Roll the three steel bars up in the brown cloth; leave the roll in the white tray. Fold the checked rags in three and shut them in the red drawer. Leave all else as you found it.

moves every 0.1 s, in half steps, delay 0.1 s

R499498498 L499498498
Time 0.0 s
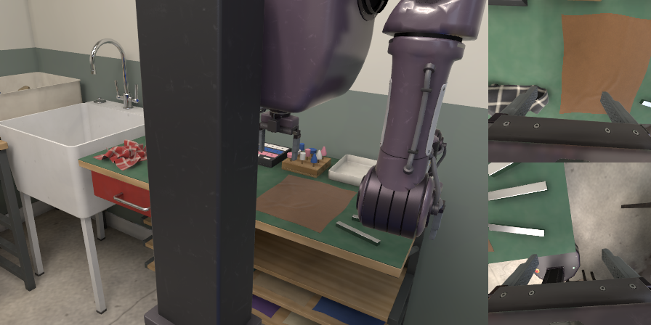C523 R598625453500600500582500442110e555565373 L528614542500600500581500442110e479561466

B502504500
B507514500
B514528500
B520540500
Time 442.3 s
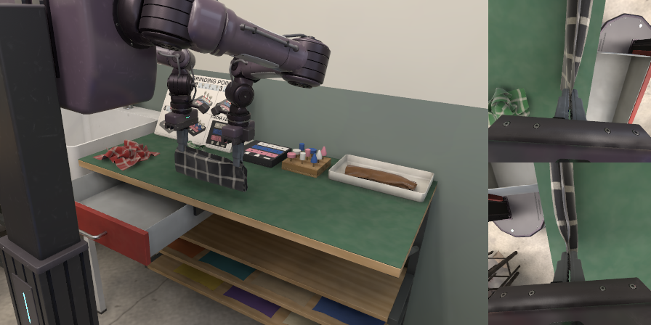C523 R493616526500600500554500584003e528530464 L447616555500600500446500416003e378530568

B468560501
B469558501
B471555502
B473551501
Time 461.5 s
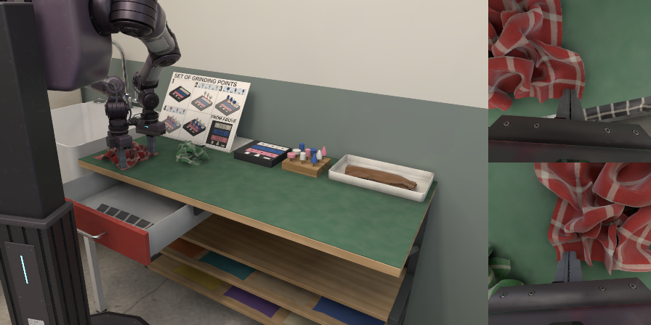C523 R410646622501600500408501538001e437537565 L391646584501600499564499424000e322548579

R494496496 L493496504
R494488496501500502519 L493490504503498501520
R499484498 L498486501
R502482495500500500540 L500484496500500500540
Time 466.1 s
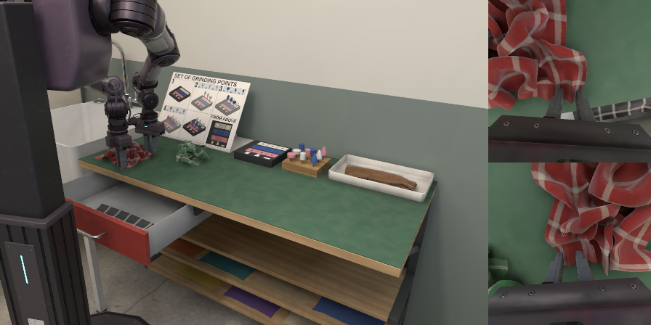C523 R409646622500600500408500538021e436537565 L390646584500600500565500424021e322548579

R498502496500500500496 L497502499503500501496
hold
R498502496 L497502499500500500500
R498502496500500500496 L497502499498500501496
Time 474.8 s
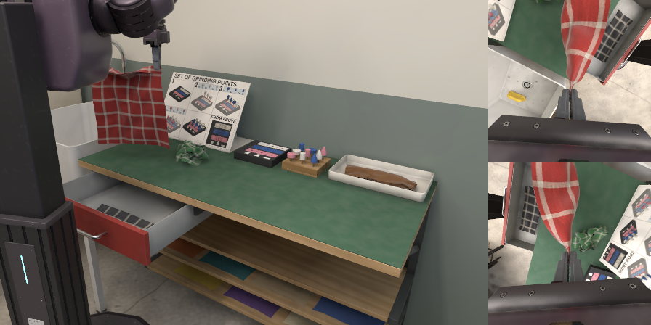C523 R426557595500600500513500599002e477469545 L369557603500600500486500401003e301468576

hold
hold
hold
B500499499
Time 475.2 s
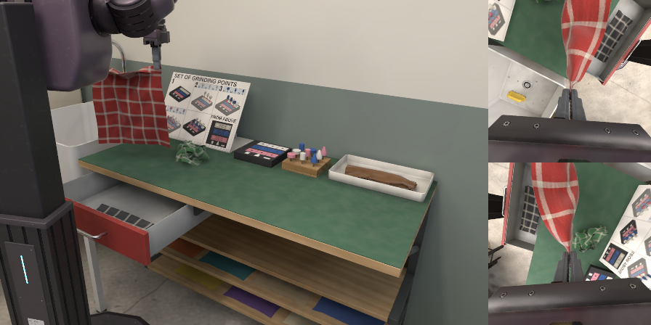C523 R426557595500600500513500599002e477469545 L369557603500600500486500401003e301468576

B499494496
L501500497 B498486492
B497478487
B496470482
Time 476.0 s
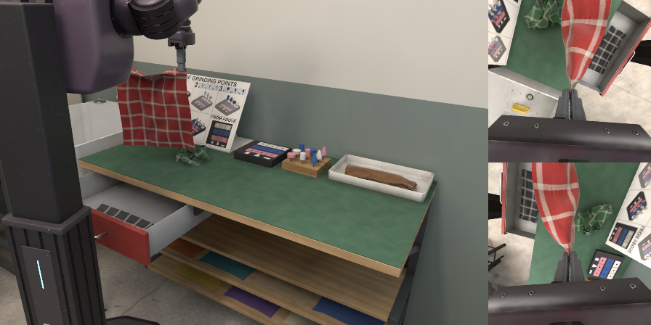C523 R452557585500600500521500598002e500469530 L396557598500600500478500402003e326468576

B492444466
B492442464
B491440462
B490439462
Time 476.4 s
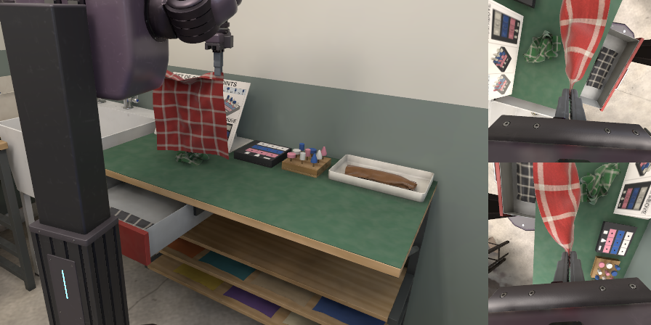C523 R484557568500600500531500595002e526468509 L430557587500600500468500405003e359468572

B490439462
B491441464
B492444465
B492448467
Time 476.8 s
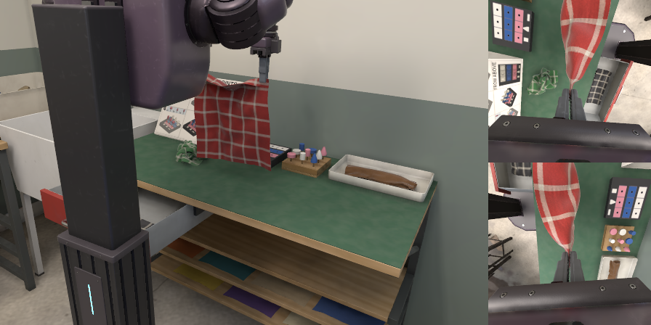C523 R523557542500600500543500590002e559469475 L471557567500600500456500410003e402468562

B493453470
B494458474
B495463478
B496470482
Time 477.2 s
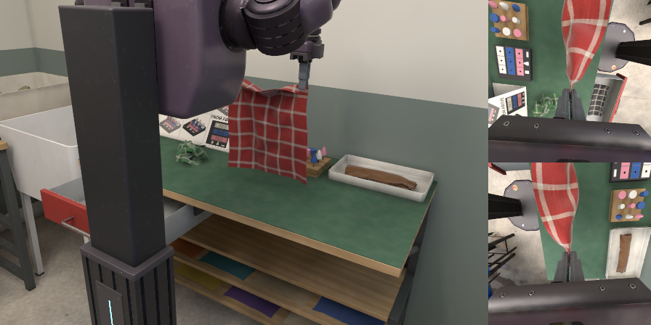C523 R547557522500600500551500586002e575469453 L498557552500600500448500414003e426468553

R496498500 B498478486
B499486491
hold
hold
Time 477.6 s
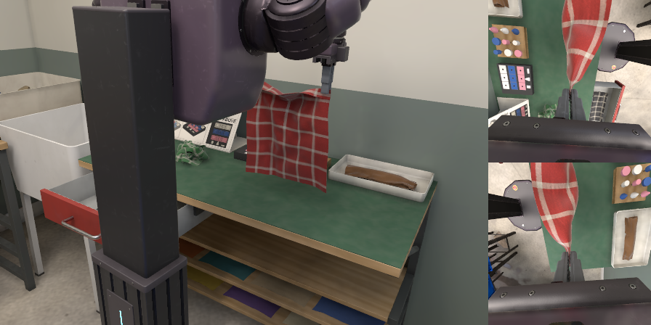C523 R557557513499600500554500584002e581469446 L509557545500600500445500416003e435468550

hold
hold
hold
hold
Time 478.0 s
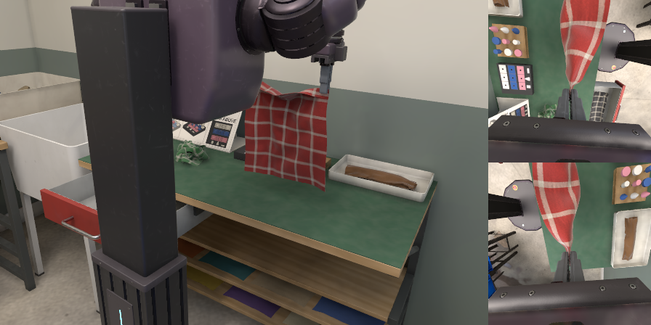C523 R555557515500600500554500584002e581469446 L507557546501600500446500416003e435468550

hold
hold
hold
hold
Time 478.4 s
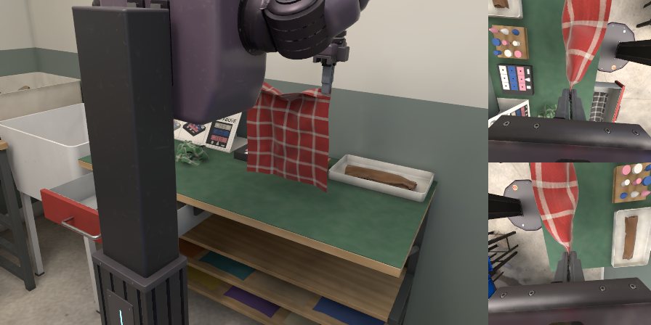C523 R556557514500600500554500584002e581469446 L508557545500600500445500416003e435468550

hold
hold
hold
hold
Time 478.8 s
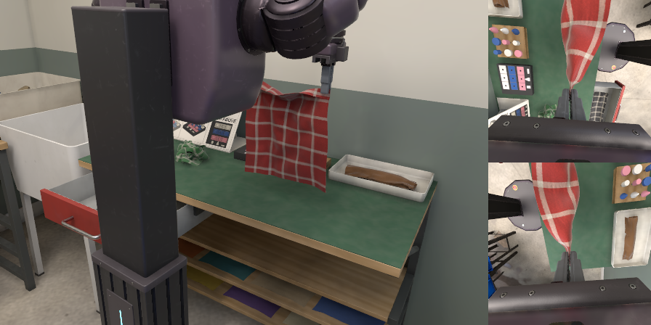C523 R555557514500600500554500584002e581469446 L507557545500600500445500416003e435468550

hold
hold
hold
hold
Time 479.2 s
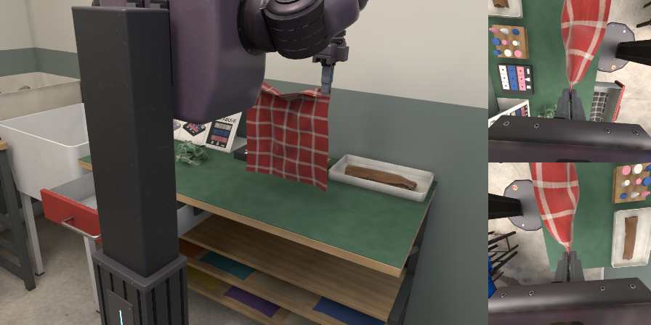C523 R556557514500600500554500584002e581469446 L507557545500600500445500416003e435468550

hold
hold
hold
hold
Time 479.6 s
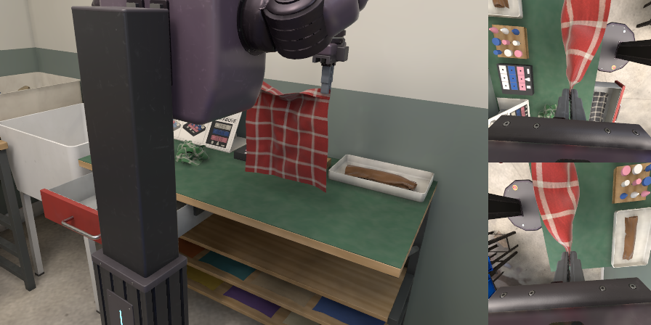C523 R556557514500600500554500584002e581469446 L507557545500600500445500416003e435468550

hold
hold
hold
hold
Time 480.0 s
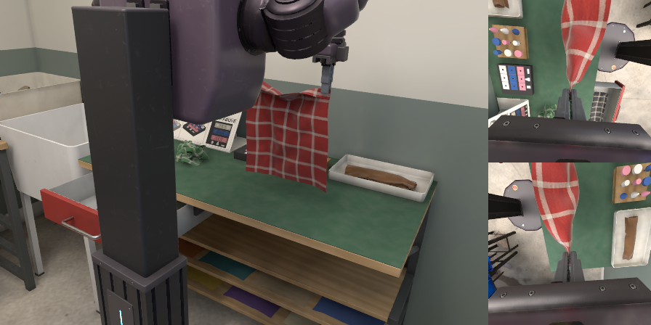C523 R556557514500600500554500584002e581469446 L507557545500600500445500416003e435468550

hold
R504500504 L504500507
R512502514 L509502518
R521508530 L518508531
R530510543 L525510546
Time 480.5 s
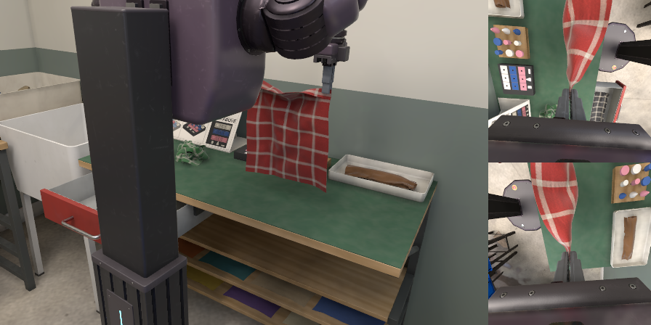C523 R557557515500600500554500584002e580469447 L509557547500600500445500416003e436469550

R539512552 L531512558
R542514557 L534512564
R541514556502502499500 L534514559
R537514553e474514551 L532516556e550512493
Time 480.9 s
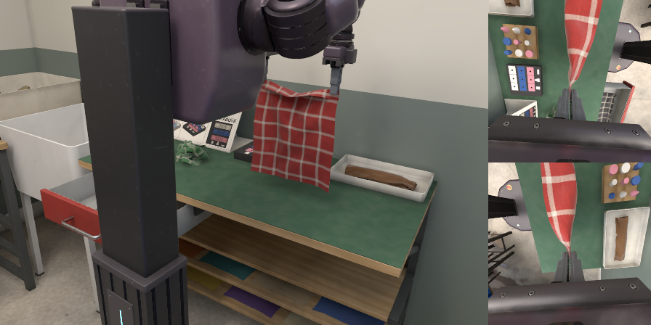C523 R565560527499600500554501584002e578471455 L515560560500600499445499416003e443471550

R534516546 L529518550
R529520541 L527518545
R525522537 L523522538
R520524531 L520524531
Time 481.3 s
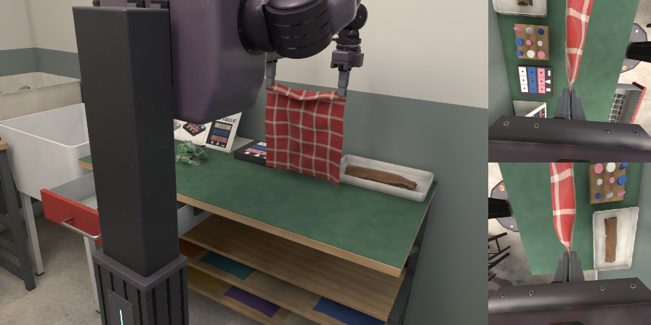C523 R573565538500600500555500584002e573475465 L522565572500600500445500416003e453474549

R512528516 L511526517
R502530504 L504528503
R492530488 L494532487502502499500
R483534475504500498500 L483536475504502498500
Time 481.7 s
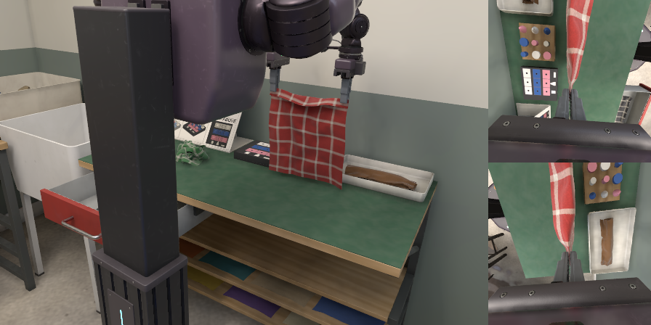C523 R576571543500600500555500584002e571480469 L526571577500600500445500416003e457479549

R479540466504500496500 L477538467505500497500
R476542461504500496500 L474542461506500495500
R473544460507500496500e522512478 L472546460506500495500e476514514
R471546459509500496500 L471546459506500495500
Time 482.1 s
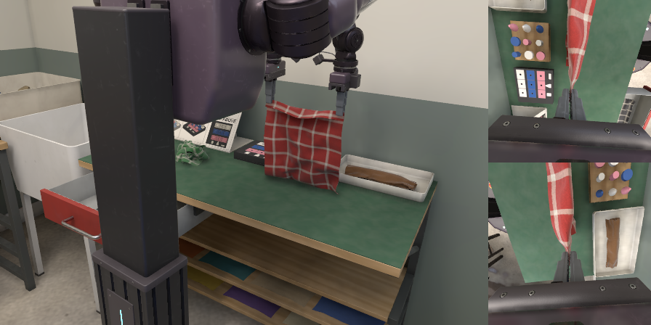C523 R573580537502600503555496584002e577483465 L522580570502600504445504417003e451482553

R472546456509500496500 L472546456506500495500
R472546456507500496500 L472546456509500496500
R472546456506500495500 L472546456509500496500
R472546456508500494500 L473546458508500494500
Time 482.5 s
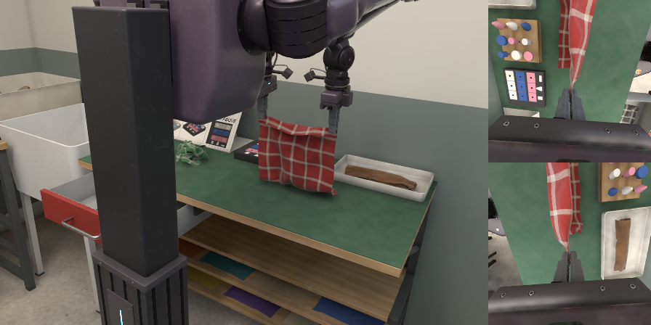C523 R566590528506599509554489583002e582486459 L515591561506599509445511417003e446485556

R472546456509500496500e520536486 L470546457506500495500e487534511
R473546458507502496500e518542487 L470546457506500495500e488542512
R472546456506500495500 L470546457507500496500
R470544457506500495500 L471546459507500496500
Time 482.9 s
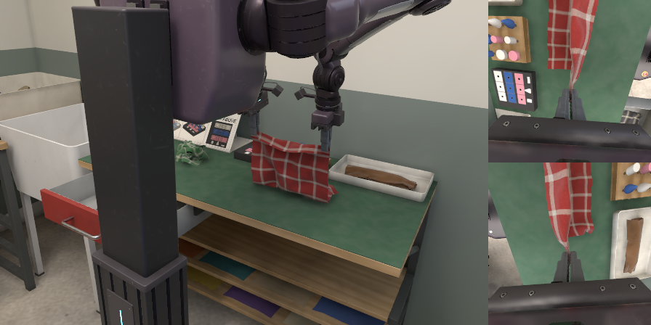C523 R560602518510598515554482582002e587494455 L509603551510598515446518418003e442493558

R470546457507500496500 L470546457506500495500
R472546456507500496500e513550489 L472546456506500495500e495552507
R472546456507500496500e510554488 L472546456507500496500e499554507
R472546456506500495500e509554491 L472546456507500496500e507548501
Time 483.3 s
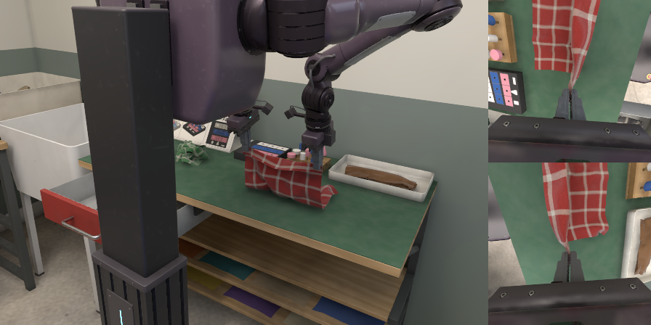C523 R553613508513597520553476581002e589503453 L502613542513597520447524419003e442503560

R472546456506500495500e507558488 L472544456506500495500e497554499
R470544457505500497500e504552489 L471544459504500496500e492556497
R471542459505500497500e503554483 L471542459505500497500e496554497
R473540460505500497500e500554482 L473540460505500497500e490560494
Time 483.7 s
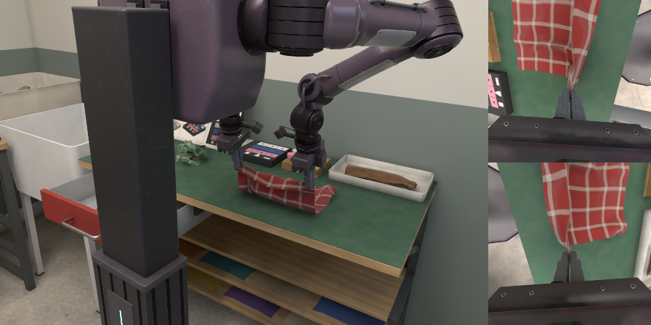C523 R548622500516596524553471580002e590512451 L497622534516596524448529420003e442512560

R476538461505500497500e498546483 L476538461504500496500
R476536465504500498500e498548479 L476536465
R478532469504500498500e497542481 L478532469504500498500e494538492
R481526471 L480528472e484544490
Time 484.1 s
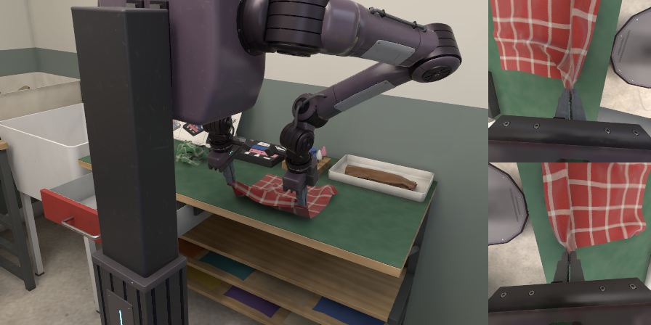C523 R543631492518595527552468579002e590523446 L492631525518595527448532421003e441523558

R485518478502500499500 L485520478502500499500e486532494
R489512487e498518492 L491510487e496512496
R495506494e500514487 L495504494
R498500496502500499500e500504496
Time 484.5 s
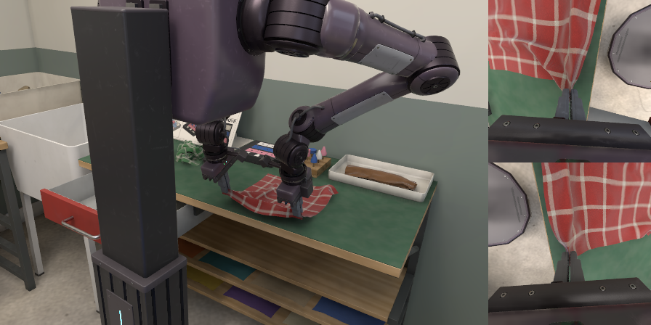C523 R539636487518594528552466578002e589528444 L489636521519594528449534421003e439530557

R499498498
hold
hold
hold
hold
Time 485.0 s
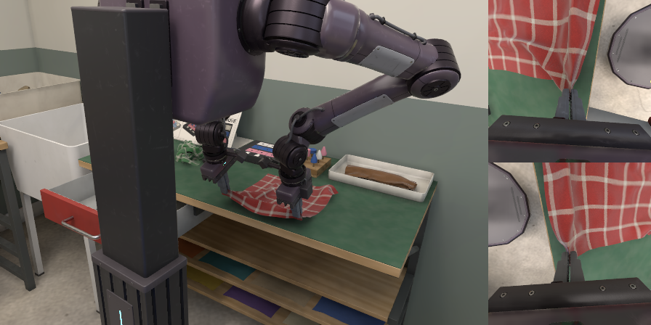C523 R539636487519594529552466578002e590529444 L488636521518594528448534421003e439530557

R498498501
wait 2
R499500498
hold
R500498500498500501500 L500498500
R503496501496500502500 L503496501498500501500
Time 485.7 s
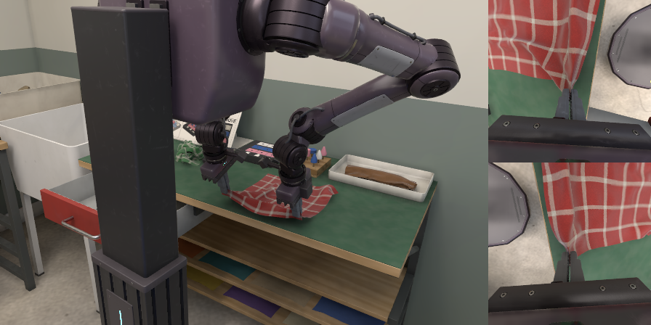C523 R539636487519594529552466578002e590529444 L488636521518594528448534421003e439530557

R507492505493500504500 L506492504493500504500
R512490510490500507500 L510490506490500507500
R516486514487500509500 L512488510487500509500
R519484515485500510500 L514486511483500511500
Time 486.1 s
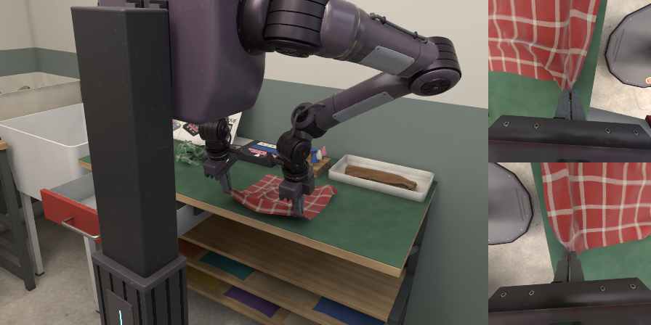C523 R542634489515596523553473580002e590526444 L490634522515596523447527420003e438527557

R520486517483500511500 L514486515484500512500
R520488522483500511500 L515488522484500512500
R520492526481500512500 L517490525481500512500
R520494531481500512500 L519494529481500512500
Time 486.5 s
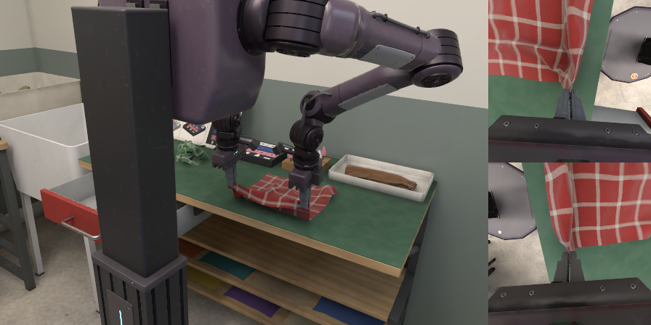C523 R546632494506599510555488583002e590523446 L494632526506599510446512417003e438524558

R520498531481500512500 L519498529482500513500
R519502529481500512500 L520502526481500512500
R518508527482500513500 L518508527481500512500
R518512527482500513500 L518512527482500513500e539502492
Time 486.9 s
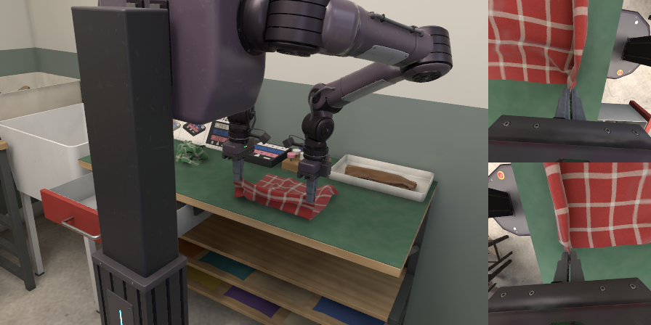C523 R550632500498600497555504583002e588523451 L498632532498600497445496416003e441523558

R517514525481500512500 L516514523482500513500e544504490
R516516523481500512500 L514516524483500511500
R512518521483500511500 L512518521483500511500
R511520517485500510500 L511520517485500510500
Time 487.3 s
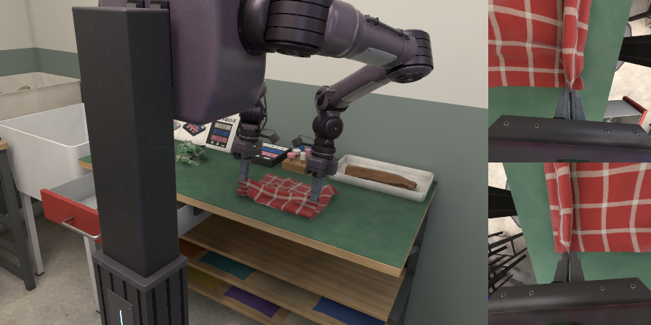C523 R555636507487597481554523581002e580526463 L502636539488597481447477418003e451525555

R512520514487500509500 L510520515487500509500
R511518513488500508500 L509518513488500508500
R507514510491500504500 L507514510492500506500
R503510505495500503500 L503508505494500505500
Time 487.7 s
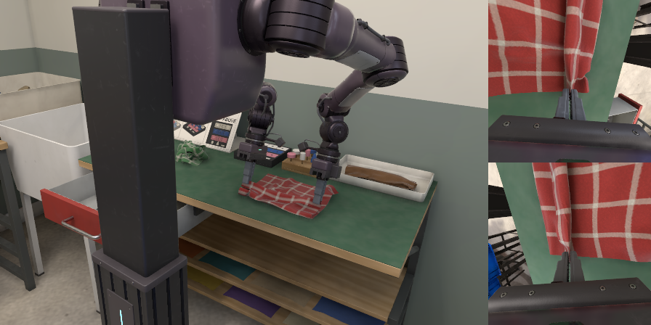C523 R557640510481594472552534578002e574530469 L504640542482594472448466421003e458529552

R501502502496500502500 L501504502
hold
R498498496
hold
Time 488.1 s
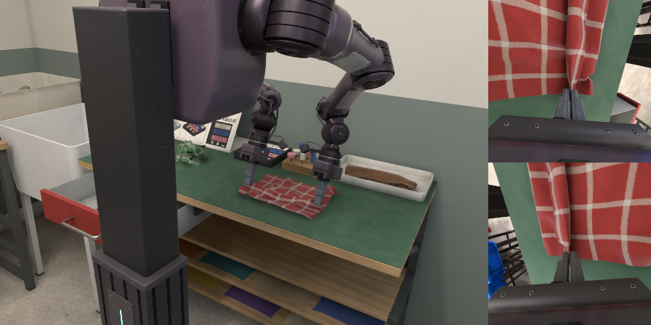C523 R558641511480593469551537577002e569532473 L505641543479593469449463422003e462530549

hold
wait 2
R499498494
hold
hold
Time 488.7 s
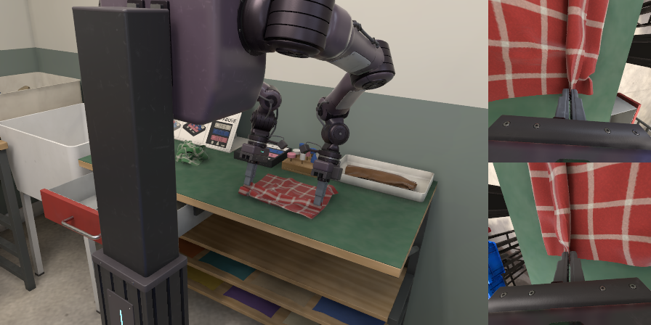C523 R558641511480593469551537577002e569532473 L505641543480593469449463422003e462530549

hold
R498496496498500501500 L496496496498500501500
R496494493496500502500 L495494494496500502500
R493492490497500504500 L494492492495500503500
R492492488496500504500 L493492490495500503500
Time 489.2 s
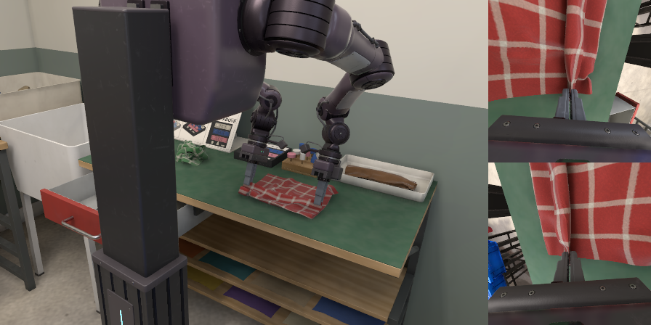C523 R558641511479592468551539577002e569532473 L505641543479592468450462423003e462530549

R494494487495500503500 L492494488496500504500
R492498488495500503510 L493498490496500504510
R494500492496500502505 L494502492496500502505
R496502493498500501512 L495502494498500501512
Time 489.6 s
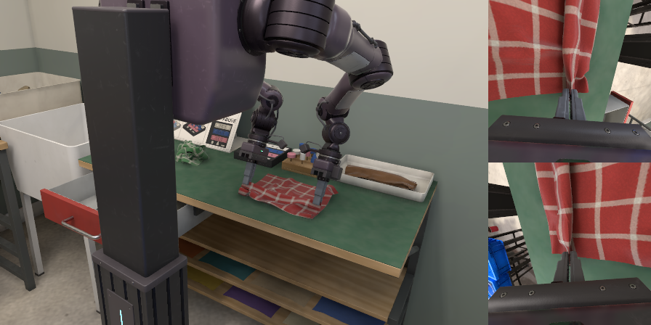C523 R556640509477591465550542575002e568532474 L504640541477590464451457424003e464531549

hold
hold
hold
hold
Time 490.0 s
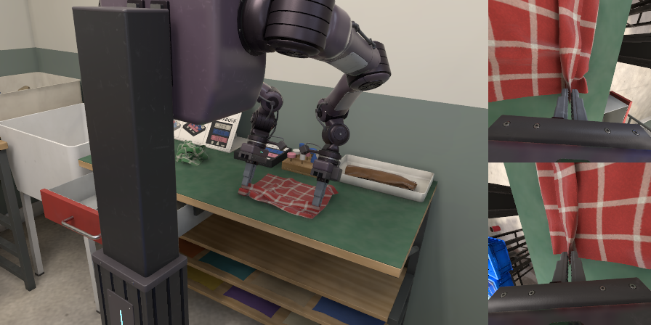C523 R556640508476590464550543575014e568533474 L504640541476590464451457425015e464531548

hold
R498498496500500500511 L497498499500500500511
R498498496502500499500 L497498499502500499500
R498496496504500498512 L499498498504500498512
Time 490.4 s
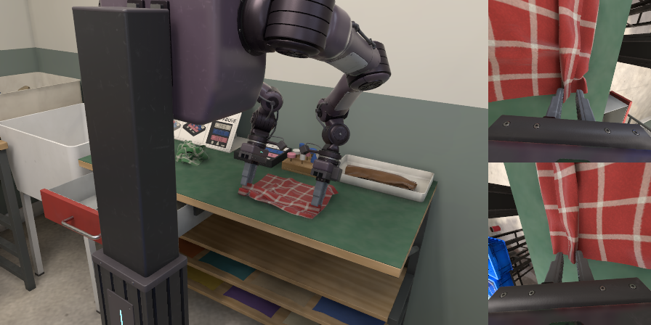C523 R556640508476590464550543575026e568533474 L504640541476590464451457425026e464531548

R499496498505500497500 L499496498506500495500
R499496498508500494509 L498496496508500494509
R499496498508500494500 L497496499508500494500
R497496499507500496503 L499498498507500496503
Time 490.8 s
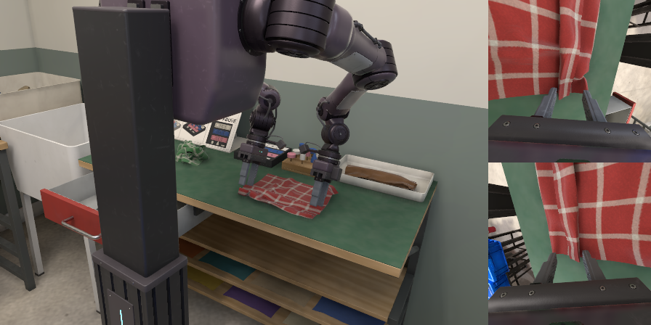C523 R556640509479592468551539577047e571531471 L504640541479592468450461423047e460530550

R499498498505500497500 L499498498505500497500
R501498497503500496500
R499498498 L497498499502500499500
hold
